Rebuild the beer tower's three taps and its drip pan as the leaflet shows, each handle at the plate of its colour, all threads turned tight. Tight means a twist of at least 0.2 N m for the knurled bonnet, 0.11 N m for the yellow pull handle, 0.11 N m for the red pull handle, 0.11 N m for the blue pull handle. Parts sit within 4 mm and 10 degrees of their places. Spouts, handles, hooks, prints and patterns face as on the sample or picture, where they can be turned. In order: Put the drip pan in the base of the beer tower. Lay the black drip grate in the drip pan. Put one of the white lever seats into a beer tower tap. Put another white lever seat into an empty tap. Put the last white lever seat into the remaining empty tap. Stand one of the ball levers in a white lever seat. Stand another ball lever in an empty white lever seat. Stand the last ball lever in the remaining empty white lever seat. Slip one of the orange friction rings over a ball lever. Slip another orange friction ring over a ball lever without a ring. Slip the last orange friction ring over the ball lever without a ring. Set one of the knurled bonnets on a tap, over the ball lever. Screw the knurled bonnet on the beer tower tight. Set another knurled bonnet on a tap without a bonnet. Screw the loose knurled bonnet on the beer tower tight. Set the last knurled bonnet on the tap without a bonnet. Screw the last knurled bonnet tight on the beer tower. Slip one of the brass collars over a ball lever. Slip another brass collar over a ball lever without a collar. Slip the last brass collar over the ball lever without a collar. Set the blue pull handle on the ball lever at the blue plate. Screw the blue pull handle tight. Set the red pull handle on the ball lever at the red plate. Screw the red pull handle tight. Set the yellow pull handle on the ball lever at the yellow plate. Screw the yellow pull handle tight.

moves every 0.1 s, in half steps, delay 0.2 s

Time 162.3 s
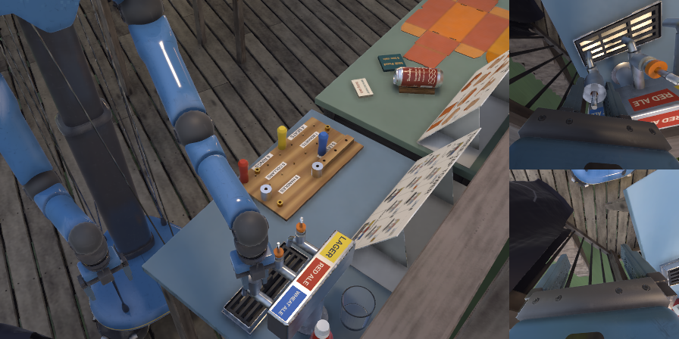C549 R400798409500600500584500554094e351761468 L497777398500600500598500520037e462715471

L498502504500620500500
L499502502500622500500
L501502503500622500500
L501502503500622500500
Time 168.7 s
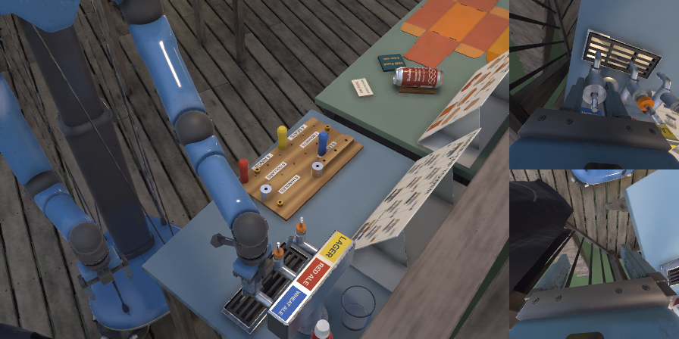C549 R401798409500600500584500554094e351761468 L497778399501600500564500577038e462715471

L499498502501618503500
L499498502499620502500
L499498502501620503500
L499498502501618503500
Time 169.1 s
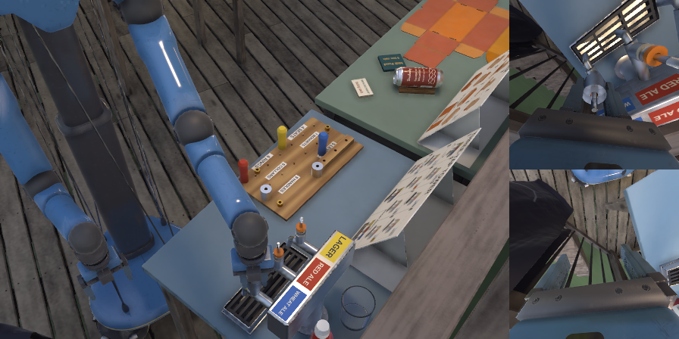C549 R400798409500600500584500554094e351761468 L497778399501600500600499497038e462714471

L499498502499618502500
L499498502501618503500
L499498502501620503500
L499498502501618503500
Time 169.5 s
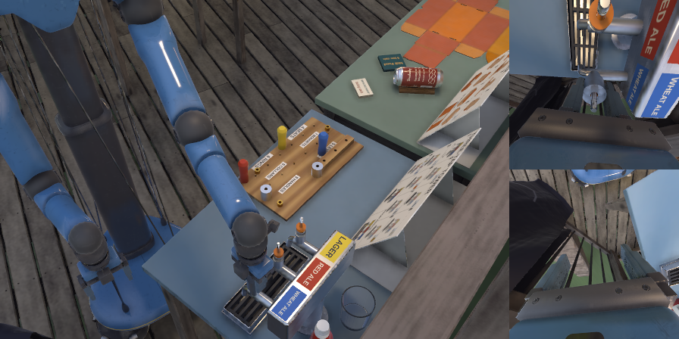C549 R400798409500600500584500554094e351761468 L497778399501600500560499420038e462715471

L499498502502618501500
L501498503502620501500
L499498502502618501500
L499498502500610500500
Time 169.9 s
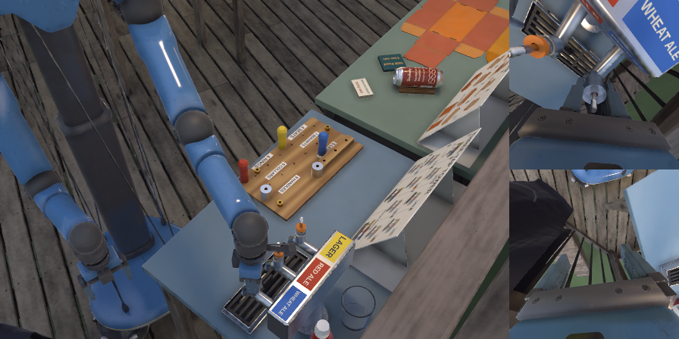C549 R400798409500600500584500554094e351761468 L497778399500600500474500403038e462715471

L499498502500568500500
L500498500502524501500
hold
hold
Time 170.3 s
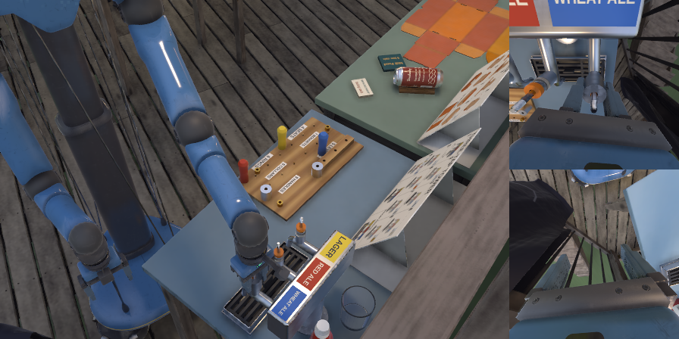C549 R401798409500600500584500554094e351761468 L497778399500600500423500437038e462715471

L500498500500500500510
L500498500500500500506
hold
hold
